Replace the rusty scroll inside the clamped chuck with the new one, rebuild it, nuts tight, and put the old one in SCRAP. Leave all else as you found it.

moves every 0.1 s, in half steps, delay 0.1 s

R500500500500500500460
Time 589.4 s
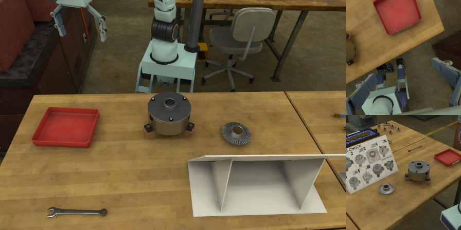C546 R426609442500600500401500515138e489544503

R513502494500512500460
R533506483500530500460
R559510471500554500460
R580514462500576500460
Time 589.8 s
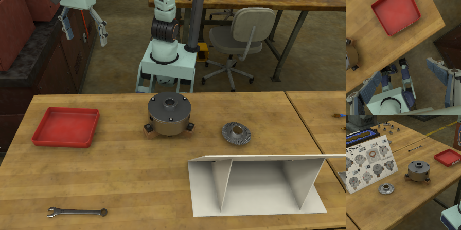C546 R431610440500600500405500531112e490544504

R595518454500588500460
R599520450500594500460
R599520450499596498460
R599518450499596498463
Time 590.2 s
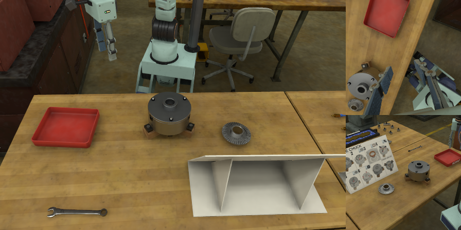C546 R451614430499600501444499583054e493543507

R601518452499596498500
R601518452499596498500
R601520452499598498500
R599518450499596498500
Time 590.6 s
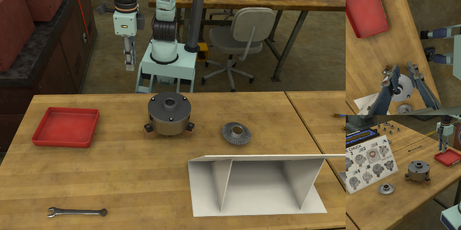C546 R473618419499600501512499599024e495543505

R599518450499594498500
R594518453499590498500
R580516462499578498500
R558510472499556498500
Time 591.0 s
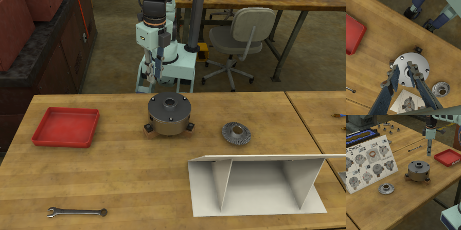C546 R496622408499600501576500565024e498545495

R531504484499532498500
R512502493499514498500
hold
hold
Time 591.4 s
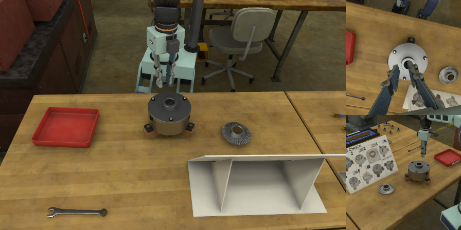C546 R500623406500600501585500553024e499545493

R497498503
R488494505500508500500
R476494509500516500500
R465512514500526500500
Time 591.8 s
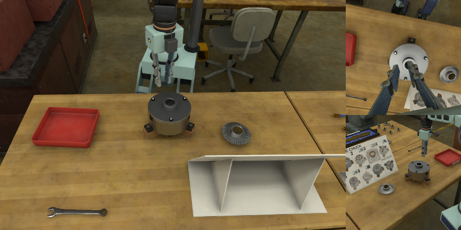C546 R497622407500600500588500548024e499545494

R459538516500536500500
R468562511500544500500
R480576507498546501500
R491566502498534501500
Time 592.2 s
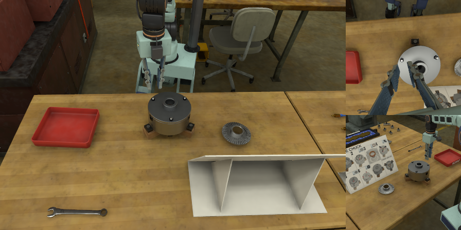C546 R491632409500600500597500523024e498545495

R498546501500522500500
R501522502
hold
R500500500
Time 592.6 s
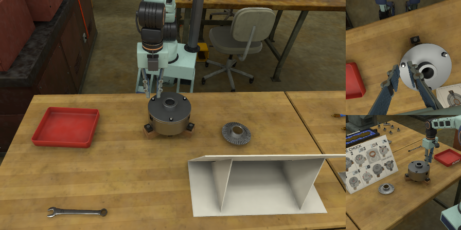C546 R490641410500600500600500509024e498545494

hold
R500502500
R500510500500502500500
R500520500
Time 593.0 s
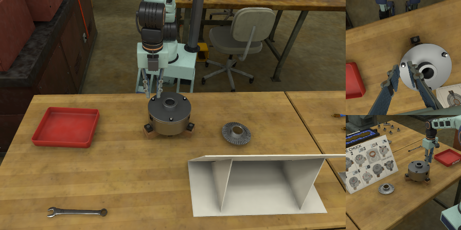C546 R490641410500600500600500509024e498545494

R500526500
R501522502
R500512500
hold
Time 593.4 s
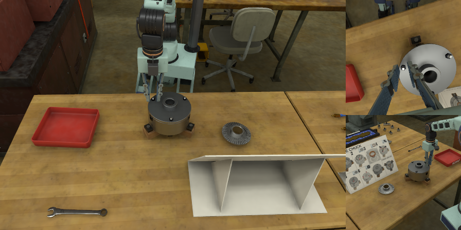C546 R490645410500600500600500508024e498546492

hold
R500502500
R500500500500500500490
R500500500500500500490
R500498500498500501478
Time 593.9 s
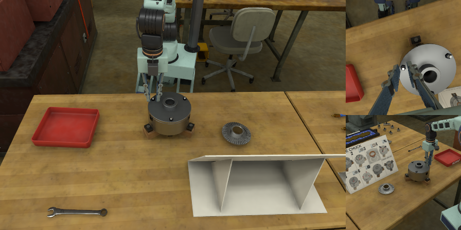C546 R490645410500600500600500508014e498546492

hold
R500498500500500500500
hold
hold
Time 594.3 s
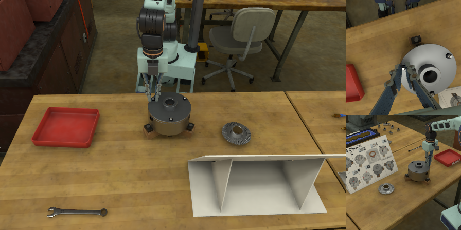C546 R490645410500600500600500508012e498546492

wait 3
R500496500
hold
hold
R500496500500458500500
R500496500500414500500
R500496500500396500500
